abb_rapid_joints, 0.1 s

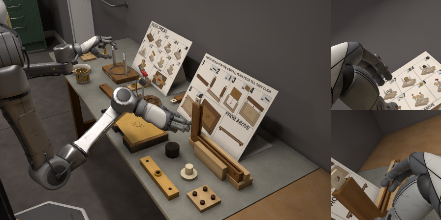R joints 2 12 -17 113 -45 -76 131, 594 -343 151, 87 -1 -50, -1 -100 0, 56, tips 13 15 134, 26 87 135, 7 87 135, -11 44 71. L joints -7 37 -20 119 -53 -22 82, 570 266 216, 83 -12 -55, -54 8 -84, 39, tips 14 -23 134, 26 -78 135, 6 -79 135, -11 -43 71. Torso joints 829. Base. Camera 60 -1129 791, 43 73 -53, 86 -51 0
T_ROB_R: MoveAbsJ [1.9,12.1,-17.2,112.8,-45.0,-75.9,131.3], vmax, fine, tool0;
T_ROB_R: g_MoveTo 55.7;
T_ROB_R: Set_thumb [12.8,14.9,133.8];
T_ROB_R: Set_index [25.9,86.8,135.4];
T_ROB_R: Set_middle [6.9,86.9,135.4];
T_ROB_R: Set_ring [-10.8,43.6,70.9];
T_ROB_L: MoveAbsJ [-7.0,36.6,-20.2,119.3,-52.9,-22.1,82.1], vmax, fine, tool0;
T_ROB_L: g_MoveTo 39.2;
T_ROB_L: Set_thumb [14.1,-23.0,133.8];
T_ROB_L: Set_index [25.9,-78.3,134.9];
T_ROB_L: Set_middle [6.5,-78.5,135.1];
T_ROB_L: Set_ring [-10.8,-43.3,71.1];
Set_torso [828.9];
Set_base [0.0,0.0,0.0];

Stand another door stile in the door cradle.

T_ROB_R: MoveAbsJ [2.2,13.8,-18.4,115.7,-41.5,-77.8,124.5], vmax, fine, tool0;
T_ROB_R: g_MoveTo 54.3;
T_ROB_R: Set_thumb [12.7,15.9,133.8];
T_ROB_R: Set_index [25.9,85.8,135.4];
T_ROB_R: Set_middle [6.9,85.9,135.4];
T_ROB_R: Set_ring [-10.8,43.6,70.2];
T_ROB_L: g_MoveTo 39.7;
T_ROB_L: Set_thumb [14.2,-22.6,133.9];
T_ROB_L: Set_index [25.9,-78.5,135.0];
T_ROB_L: Set_middle [6.5,-78.7,135.2];
T_ROB_L: Set_ring [-10.6,-42.8,71.0];
Set_base [0.1,0.2,0.0];
